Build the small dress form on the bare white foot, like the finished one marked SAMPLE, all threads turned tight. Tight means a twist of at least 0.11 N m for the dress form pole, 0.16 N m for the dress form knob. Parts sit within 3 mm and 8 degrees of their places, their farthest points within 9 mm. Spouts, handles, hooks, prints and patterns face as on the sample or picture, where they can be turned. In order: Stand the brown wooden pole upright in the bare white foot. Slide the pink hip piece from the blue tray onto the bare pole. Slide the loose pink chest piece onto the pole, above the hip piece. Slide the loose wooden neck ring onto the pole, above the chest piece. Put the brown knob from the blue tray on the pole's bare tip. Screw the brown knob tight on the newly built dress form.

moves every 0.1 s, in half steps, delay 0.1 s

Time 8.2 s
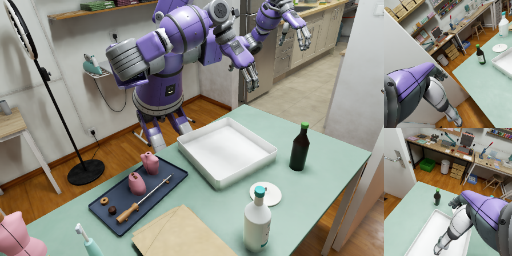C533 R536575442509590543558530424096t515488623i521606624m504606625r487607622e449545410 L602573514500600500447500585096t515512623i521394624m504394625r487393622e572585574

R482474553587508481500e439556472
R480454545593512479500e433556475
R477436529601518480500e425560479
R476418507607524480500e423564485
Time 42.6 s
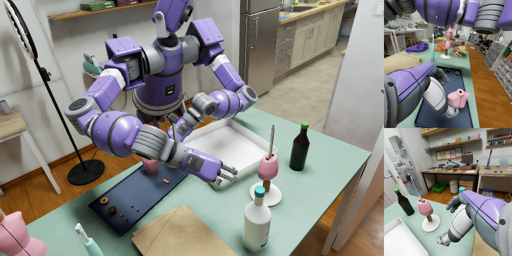C533 R508614370540577550578500437069t515505624i524588625m506589625r490540566e409582405 L456629422438574526538500593067t515494624i521412626m504412625r488411622e545619484

L480502495498506500500
hold
L500500500
hold
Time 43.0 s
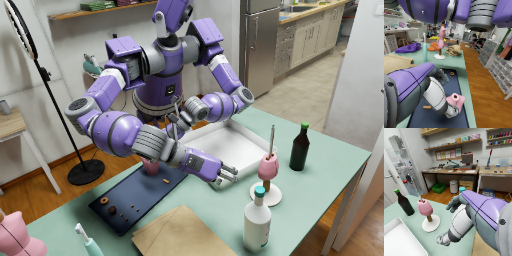C533 R508614371540577550578500437069t515505624i524588625m506589625r490540566e409582405 L451630421439574529543500590067t515494624i521412626m504412625r488411622e541618480

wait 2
L498506500
L496516502
L492528506
L490538506
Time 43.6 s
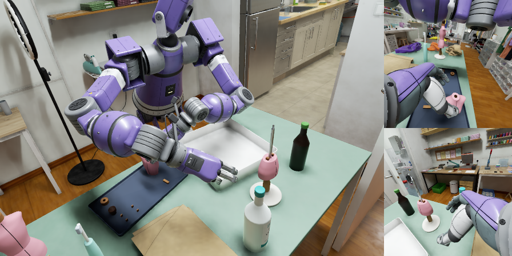C533 R508614371540577550578500437069t515505624i524588625m506589625r490540566e409582405 L450631421439574529543500590067t515494624i521412626m504412625r488411622e541618480

L488546508
L486548507
L486546507
L488540506
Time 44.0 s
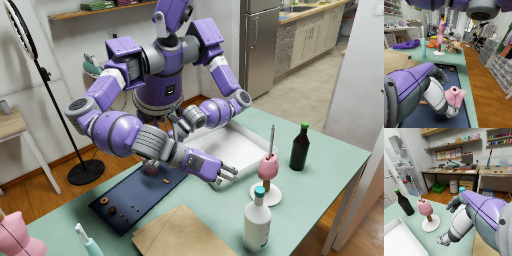C533 R508614370540577550578500437069t515505624i524588625m506589625r490540566e409582405 L448640422439574529543500590067t515494624i521412626m504412625r488411622e539622483

L490536506
L490530506500500498500
L494522502
L496514500
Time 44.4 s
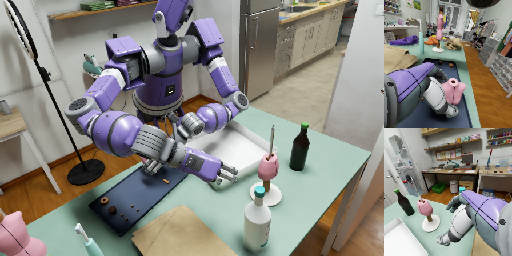C533 R508614370540577550578500437069t515505624i524588625m506589625r490540566e409582405 L446647424439574529543500590067t515494624i521412626m504412625r488411622e537625485

hold
hold
hold
Lt500494500i500504500m500506500r500506500
Lt500489500i500510500m500511500r500511500
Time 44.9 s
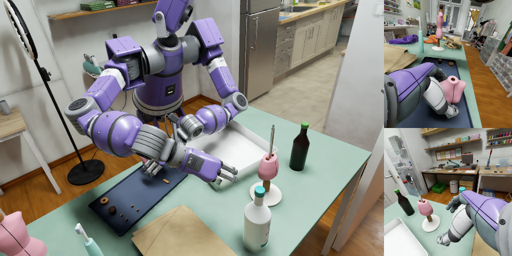C533 R508614371540577550578500437069t515505624i524588625m506589625r490540566e409582405 L445649424440575529543500590067t515494624i521412626m504412625r488411622e536626485

Lt500488500i500511500m500512500r500512500
Lt500489500i500511500m500512500r500512500
Lt500490500i500512500m500512500r500512500
Lt500501500i500501500m500501500r500505500
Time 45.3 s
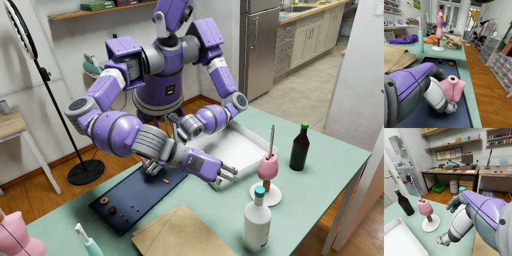C533 R508614371540577550578500437069t515505624i524588625m506589625r490540566e409582405 L445649424440575529543500590046t515484625i521422626m504424626r488424622e536626485

Lt500495499i500501499m500500499
Lt500489498i500502499
Lt500487498i500504499m500502499
Lt501490499i500505499
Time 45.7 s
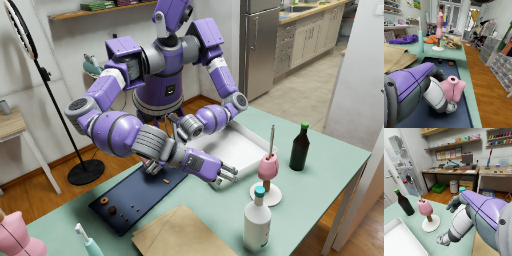C533 R508614371540577550578500437069t515505624i524588625m506589625r490540566e409582405 L445649424440575529543500590044t515484624i521424625m504424626r488429622e536626485

L500498502t501489499i500508499m500507499r500503500
L500492502i500509499
L500480500r500503500
L500468498
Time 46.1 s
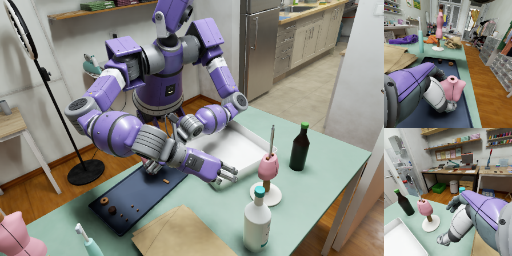C533 R508614370540577550578500437069t515505624i524588625m506589625r490540566e409582405 L445649424440575529543500590042t515482625i521425625m504426626r488430622e536626485

L500460500t501488498i499506499m500504499
L500458500
L500464500
L500474500
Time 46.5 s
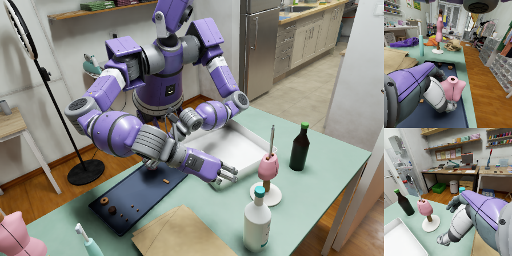C533 R508614370540577550578500437069t515505624i524588625m506589625r490540566e409582405 L445643424440575529543500590041t515482625i521426625m504427626r488431622e537624483

L500484500
hold
hold
hold
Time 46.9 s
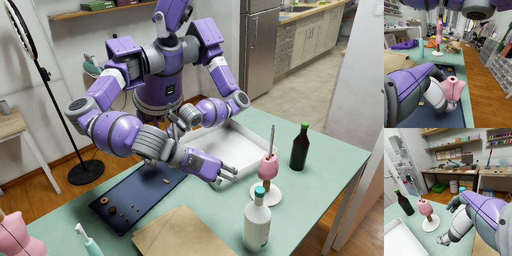C533 R508614370540577550578500437069t515505624i524588625m506589625r490540566e409582405 L445638424440575529543500590040t516482624i520426625m504427626r488431622e537623482

L510494496500496500500
L524484491500492500500
L547470484500486502500
L565456478500480502500e544482512
L583444473500474500500e554476514
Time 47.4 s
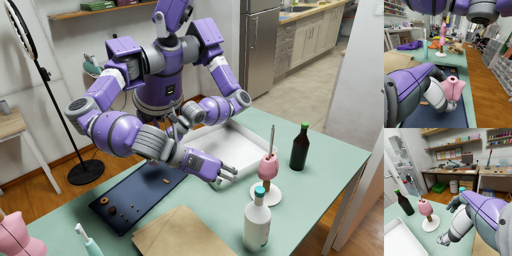C533 R508614370540577550578500437069t515505624i524588625m506589625r490540566e409582405 L450635422438574526538500592040t516482624i520426625m504427626r488431622e540622483

L595436470500470500500t499489498e556472514
L601434468500468500500
L599434466500468500500
L599434466500470500500
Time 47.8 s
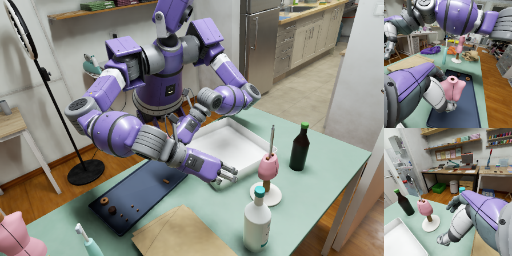C533 R508614370540577550578500437069t515505624i524588625m506589625r490540566e409582405 L469622416434574512518500598040t515482624i520426625m504427626r487431622e551616486

L601432466498468502500r500502499
L601432468498468502500
L601434468500468500500
L599434466500468500500
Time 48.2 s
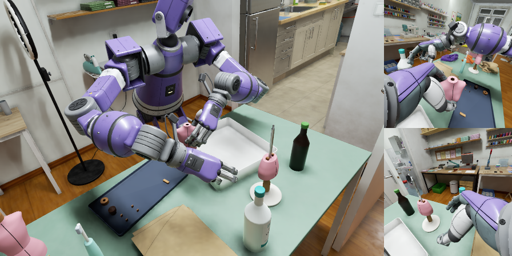C533 R508614370540577550578500437069t515505624i524588625m506589625r490540566e409582405 L489609408432573496496501600040t515482624i520426625m504427626r487431621e560610489

L601432466500468500500
L599432468500468500500
L599434468500468500500e526452501
L597434468498468500500e524452499
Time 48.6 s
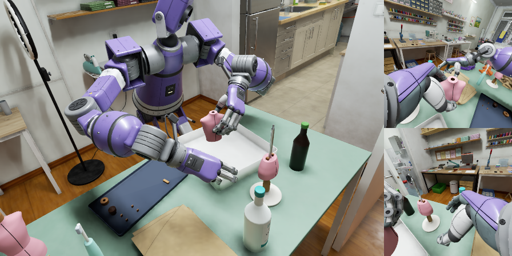C533 R508614370540577550578500437069t515505624i524588625m506589625r490540566e409582405 L510595401435573481473501596040t515482624i520426625m504427626r487431621e566602489

L599432466498468500500e520450497
L595434468500470500500
L595436468498470500500
L587448469498470500500
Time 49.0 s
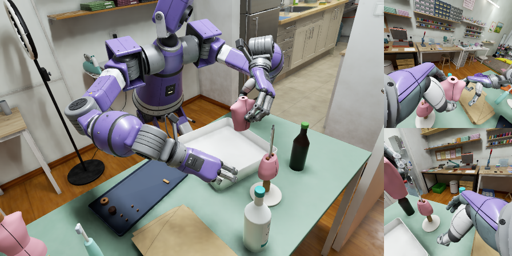C533 R508614370540577550578500437069t515505624i524588625m506589625r490540566e409581405 L530581394440573467453501588040t515482624i520426625m504427626r487431621e570591489

L575462475500474500500
L551486482500482500500
L532504489498490500500
L514516495
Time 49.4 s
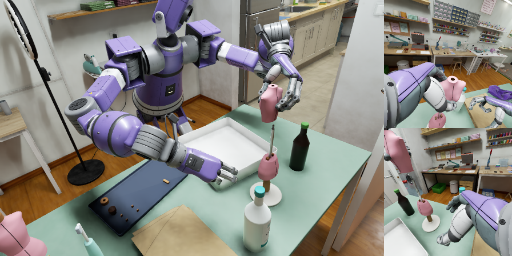C533 R508614370540577550578500437069t515505624i524588625m506589625r490540566e409581405 L545573388446573458439501579040t515482624i520426625m504427626r487431621e570585487

L506514498500498498500
L500508500500498498500
hold
hold
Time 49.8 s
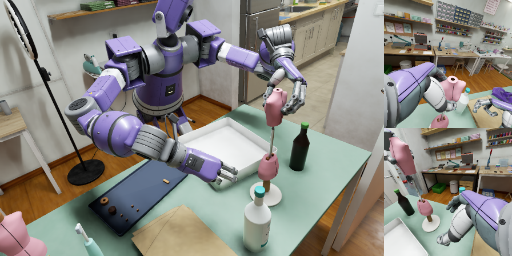C533 R508614370540577550578500437069t515505624i524588625m506589625r490540566e409582405 L548576387448573455436502577040t515482624i520426625m504427626r487431621e571587488

L500500500
hold
Lt501489498r500501500
L500502500502498500500
L500504500
L500506500502496502500
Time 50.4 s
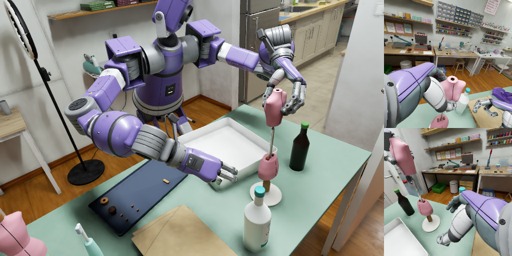C533 R508614371540577550578500437069t515505624i524588625m506589625r490540566e409581405 L548576387448573455436502577040t515482624i520426625m504427626r487431622e571587488

L500508502502496502500
L500508502
L500510500502498500500
L500510500
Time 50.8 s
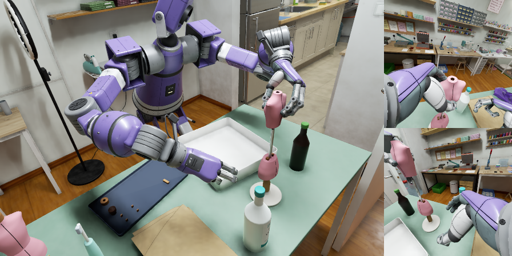C533 R508614370540577550578500437069t515505624i524588625m506589625r490540566e409581405 L548578387449573455434500575040t515482624i520426625m504427626r487431622e570587488

L498512500
L500514500
L500514500
L500512500
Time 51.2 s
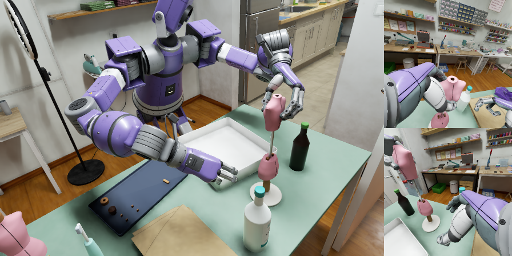C533 R508614370540577550578500437069t515505624i524588625m506589625r490540566e409581405 L548580387449573455434499575040t515482624i520426625m504427626r487431622e570589488

L500510500
hold
L500502502
hold
